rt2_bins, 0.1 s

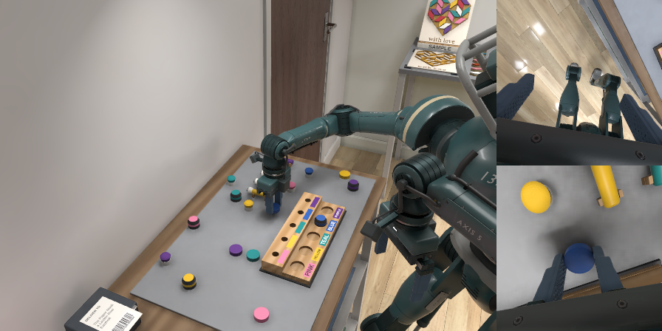R 432 -376 39, 0 0 -100, -80 -61 0, 35. L 377 153 287, 0 0 -100, 0 -100 0, 110. Base. Camera 780 639 913, -22 -80 -56, -96 28 -3

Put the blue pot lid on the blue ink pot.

0 118 137 138 128 128 124 254 128 128 128 128 128 128 0 128 128 128
